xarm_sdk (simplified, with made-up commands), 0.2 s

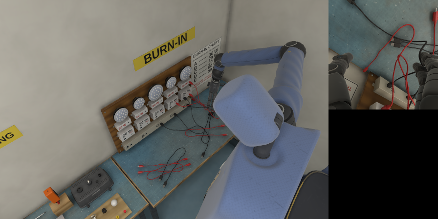R 607 -774 133, 12 1 -99, -44 90 -4, 152, tips 0 -84 177, 15 94 175, -15 87 178. Base. Camera 8 395 1424, 47 -50 -73, -78 -61 -8
arm.set_servo_cartesian([606.7, -774.3, 133.1, -177.5, 6.5, -153.4])
arm.set_gripper_position(848)
arm.move_thumb(0.0, -84.0, 177.1)
arm.move_index(15.2, 94.2, 174.8)
arm.move_middle(-15.2, 86.7, 178.4)
base.move(0.0, 0.0, 0.0)

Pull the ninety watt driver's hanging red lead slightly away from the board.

arm.set_servo_cartesian([607.0, -774.2, 133.4, -177.8, 6.6, -152.7])
arm.set_gripper_position(850)
arm.move_thumb(0.0, -83.4, 177.0)
arm.move_index(15.2, 100.6, 172.8)
arm.move_middle(-15.2, 83.4, 178.4)
